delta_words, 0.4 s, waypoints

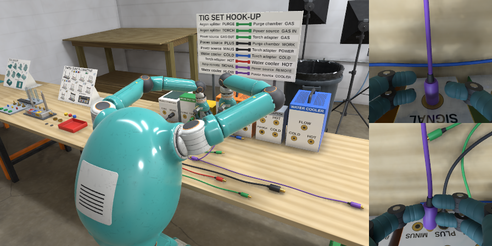R 184 615 1216, 6 99 11, -84 -1 54, 9, tips 0 -15 130, 12 10 131, -12 13 131. L 69 706 1414, 8 99 11, -78 0 62, 31, tips 0 25 129, 12 -24 131, -12 -24 130. Base. Camera 762, -3 44 90, 100 7 0

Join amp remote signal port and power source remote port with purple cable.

R left 8 down 3 away 10 tipaway 0 close 9t500518488i500485491m500484491 L left 42 up 60 near 3 ccw 10 open 1t500500500i500500500m500499500
